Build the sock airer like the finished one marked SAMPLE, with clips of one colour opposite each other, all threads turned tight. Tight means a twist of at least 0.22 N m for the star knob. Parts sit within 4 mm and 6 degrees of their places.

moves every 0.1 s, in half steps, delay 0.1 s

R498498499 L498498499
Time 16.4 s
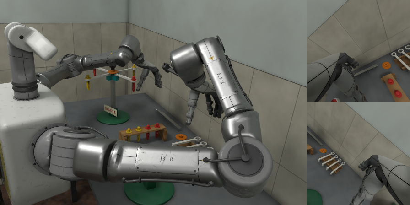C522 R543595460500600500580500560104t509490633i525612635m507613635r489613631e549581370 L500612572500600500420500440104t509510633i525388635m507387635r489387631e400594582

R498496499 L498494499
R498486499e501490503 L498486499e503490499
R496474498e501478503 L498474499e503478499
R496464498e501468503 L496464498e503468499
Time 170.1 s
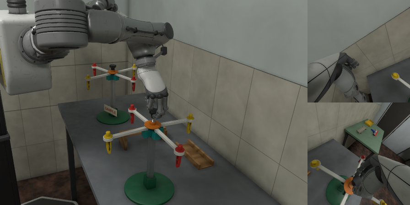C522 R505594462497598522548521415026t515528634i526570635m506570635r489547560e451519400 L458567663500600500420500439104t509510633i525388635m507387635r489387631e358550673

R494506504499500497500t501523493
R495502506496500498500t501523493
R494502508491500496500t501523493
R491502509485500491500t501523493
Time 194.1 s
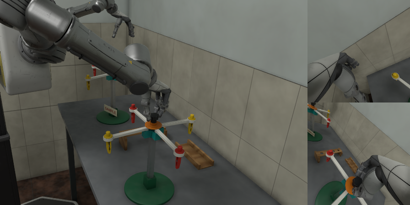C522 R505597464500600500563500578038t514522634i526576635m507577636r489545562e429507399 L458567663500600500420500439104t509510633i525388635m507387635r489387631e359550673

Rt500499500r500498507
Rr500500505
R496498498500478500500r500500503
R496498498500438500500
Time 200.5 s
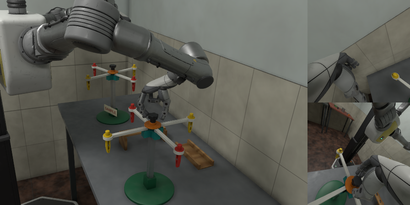C522 R505597464501600501404500527042t514521634i526580635m507579635r489544571e467520408 L458567663500600500420500439104t509510633i525388635m507387635r489387631e358550673

R495498502497388501500
R496498503498386499500
R497498501498388499500e530492530
R497498501498388499500
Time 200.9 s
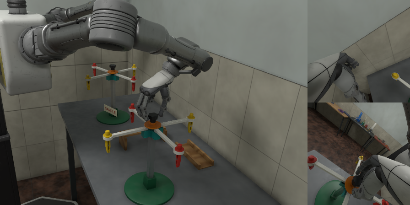C522 R505598464500600501421501438042t514521634i526580635m507579635r489544571e478520417 L458567664500600500420500439104t509510633i525388635m507387635r489387631e358550673

R497496501498392499500t500503500i500497500m500496500
R496498500496402498500t501504500i500496500m500495500
R496498500498428499500m500495500
R498498499498466499500t500503501i500496501m500495500
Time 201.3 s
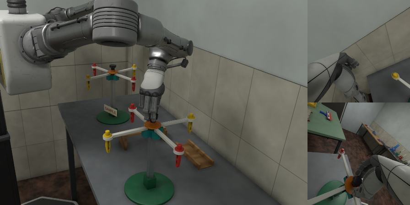C522 R504597464500600500475500403035t514524634i526577635m507575635r489544571e478519418 L458567664500600500420500439104t509510633i525388635m507387635r489387631e358550673

Rt500503501i500496501m500495500
Rt501504500i500495500m500495500
Rt500500499i500493500m499500500
Ri500493500
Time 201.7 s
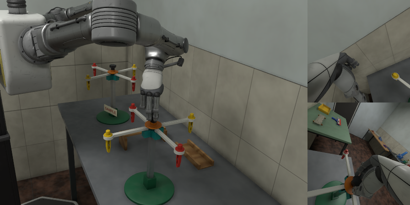C522 R505597464500600500483500401029t514526635i526572636m507571636r489544571e477519417 L458567664500600500420500439104t509510633i525388635m507387635r489387631e358550673

R496498500500512500500t501515497i499494498m500493497r500500499
R496498500500534500500t503527493i498491496m500488495r500500497
R497498501500550500500t502520495i498494497m500492497
R498498499500558500500t502521495i498490497m499491497r500500497
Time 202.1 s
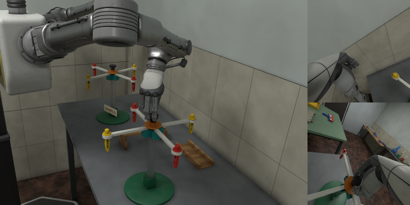C522 R504597464500600500467500406026t515528634i526571636m507570635r489544569e478519418 L458567663500600500420500439104t509510633i525388635m507387635r489387631e358550673

R498498499500560500500t502524493i498488496m499489496r500500497
R498498499500560500500t503527491i497486495m500487495r500500497
R498498499501560498500t503530490i497484495m500485494r500500497
R496498498501560498500t503533488i497483494m500484493r500501497
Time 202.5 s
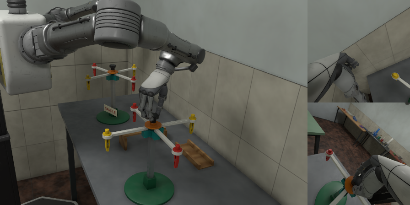C522 R505597464500600500429500430026t515528634i526571635m507570635r489544565e479520418 L458567664500600500420500439104t509510633i525388635m507387635r489387631e358550673

R496498500500560500500t504535487i497482494m499483493r500501497
R497498501500560500500t504535487r500501497
R498498499500560500500t504534487r500501498
R496498498503560499500t503534487r500501499
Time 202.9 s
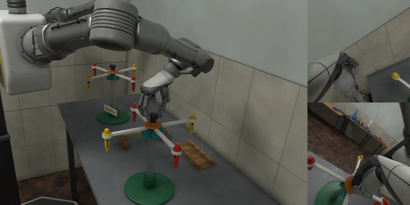C522 R505597464500600499405500468025t515529634i526571635m506570635r489545561e477520416 L458567663500600500420500439104t509510633i525388635m507387635r489387631e358550673

R496498498503560499500t503534487r500502499
R496498498500560500500t503534487
R497498501500560500500t503534487
R497498501501560498500t503534487
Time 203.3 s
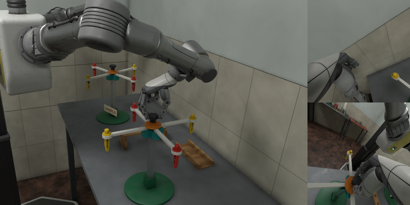C522 R505597464500600499401500513025t515529634i526571635m506570635r489547560e473520412 L458567663500600500420500439104t509510633i525388635m507387635r489387631e358550673

R496498498501560498500t503534487e467502476
R496498498501560498500t503534487
R496498500503560499500t503534487
R496498498502560501500t503534487
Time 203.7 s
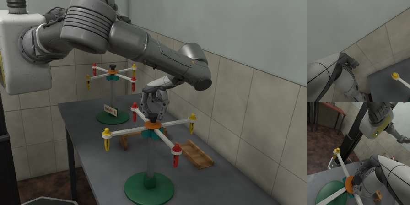C522 R505598464500600499416500555025t515529634i526571635m506570635r489547560e465520407 L458567663500600500420500439104t509510633i525388635m507387635r489387631e358550673

R496498500500560500500t503534487
R496498500501562498500t503534487e450504474
R496498500501562498500t503534487
R496498500501560498500t503534487
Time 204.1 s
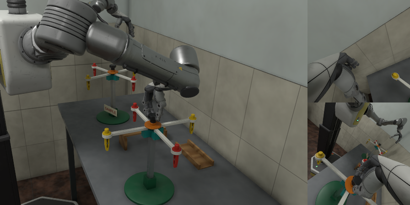C522 R505598464499600500449500586025t515529634i526571635m506570635r489547560e455520402 L458567663500600500420500439104t509510633i525388635m507387635r489387631e358550673

R496498500501560498500t502534487e448498480
R496498500501560498500t502534487
R496498500501562498500t502534487
R496498500501562498500t502534487e449494487
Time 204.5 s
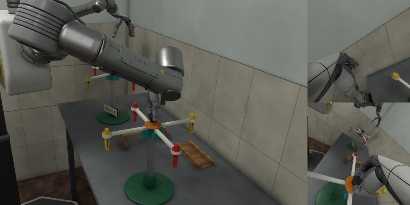C522 R505598464499600500492500600025t515529634i526571635m506570635r489547560e444519398 L458567663500600500420500439104t509510633i525388635m507387635r489387631e359550673

R496498500501562498500t502534487
R496498500501560498500t502534487
R495498502501554498500t502534487
R496498503501544498500t502534487e478478505
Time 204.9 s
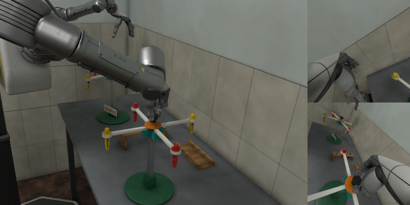C522 R505598464500600500540500592025t515528634i526570635m506570635r489547560e432514396 L458567663500600500420500439104t509510633i525388635m507387635r489387631e359550673

R497498501500532500500t502534487
R498498499500518500500t502534487
Rt502534487i497485495m500482492
Rt502534487
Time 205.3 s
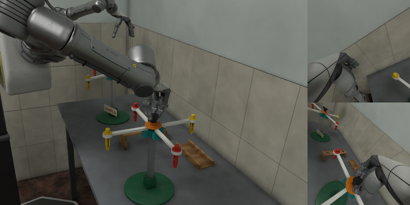C522 R504598464500600500553500585024t515529634i526568635m506570635r489547560e430512397 L458567664500600500420500439104t509510633i525388635m507387635r489387631e359550673

Rt502534487
Rt502534487
Rt502534487
R496498500500514500500t502535486m499481491
R495498502500534500500t502535486
R495498502500536500500t502535486
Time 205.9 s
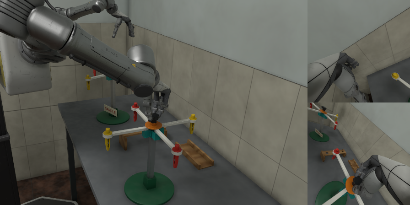C522 R505598464500600500556500583024t515529634i526568635m507571635r489547560e429511397 L458567663500600500420500439104t509510633i525388635m507387635r489387631e359550673

R495498502498522499500t502535486m499480491
Rt502534487
R499498497500504500500t502534486
Rt502535486i498488495
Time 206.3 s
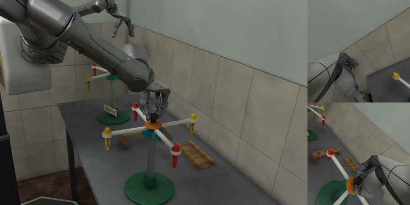C522 R504598465500600499569500573023t515529634i526566635m507571635r489547560e429504400 L458567664500600500420500439104t509510633i525388635m507387635r489387631e359550673

Rt502535486
Rt502535487m499479491
R498496499t500518495i498494498m499489496
Rt500500499i499500500m499500500
Rt500499500i500501500
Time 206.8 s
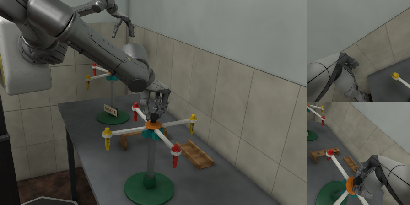C522 R504598464500600500569500572024t515529634i527566635m507572635r489547560e429504400 L458567664500600500420500439104t509510633i525388635m507387635r489387631e359550673

Ri500501500m500501500
Ri500501500
Rt500501500i500502500m501501500
Rt500497499i500506500m501504499r500500501
Rt499493499i500512500m500509499r500498505
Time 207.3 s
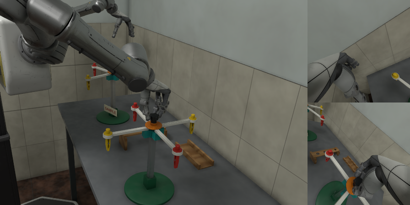C522 R504597464500600500570500572028t515526634i527568635m507574636r489547560e429504401 L458567663500600500420500439104t509510633i525388635m507387635r489387631e359550673

Rt499494500i499510501m500507500r500499505
Rt500498501m500502501r500499506
Ri499501500r500499505
Rr500498505
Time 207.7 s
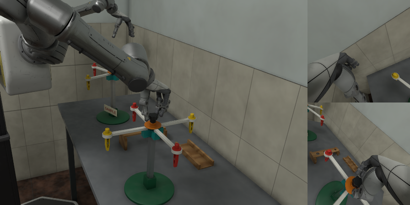C522 R504597464500600500570500572044t514521634i526580636m507581635r489546566e429504401 L458567663500600500420500439104t509510633i525388635m507387635r489387631e359550673

hold
Rr500499502
hold
hold
R496478500t500497500i500503501m500503500
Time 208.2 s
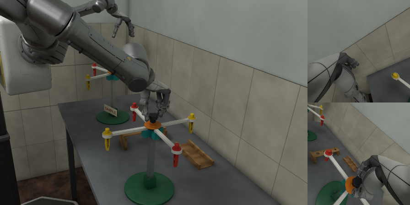C522 R504597464500600500570500572042t514522634i526580635m507580636r489543571e429504401 L458567664500600500420500439104t509510633i525388635m507387635r489387631e359550673

R496456500t499494500i500507501m500507500e478496499
R496430500t499494500i500506500
R498416499
R497422501
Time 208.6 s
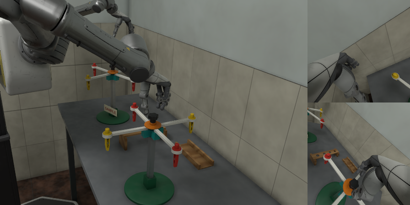C522 R504589464500600500570500572053t513517634i526585636m507586636r489543571e424502401 L458567663500600500420500439104t509510633i525388635m507387635r489387631e359550673

R497442501
R498468499
R498488499
hold
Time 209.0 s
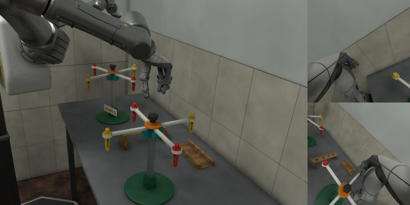C522 R504576464500600499570501572055t513515634i526586635m507587636r489543571e419499402 L458567664500600500420500439104t509510633i525388635m507387635r489387631e359550673

R498498499
hold
hold
hold
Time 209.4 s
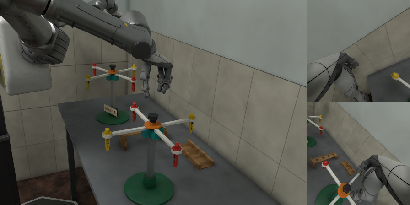C522 R504576464500600500570500572055t513515634i526586635m507587636r489543571e419499402 L458567663500600500420500439104t509510633i525388635m507387635r489387631e359550673

hold
hold
hold
hold
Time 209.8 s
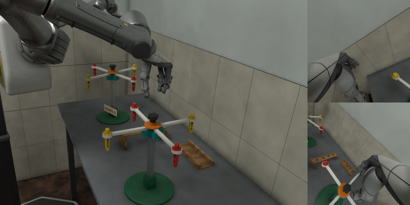C522 R504576464500600500570500572055t513515634i526586635m507587636r489543571e419499402 L458567664500600500420500439104t509510633i525388635m507387635r489387631e359550673

hold
hold
hold
hold
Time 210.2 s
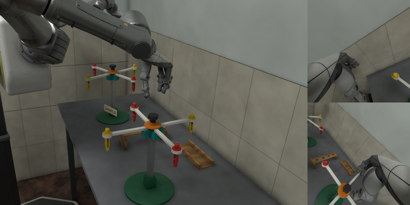C522 R504576464500600500570500572055t513515634i526586635m507587636r489543571e419499402 L458567664500600500420500439104t509510633i525388635m507387635r489387631e359550673

done
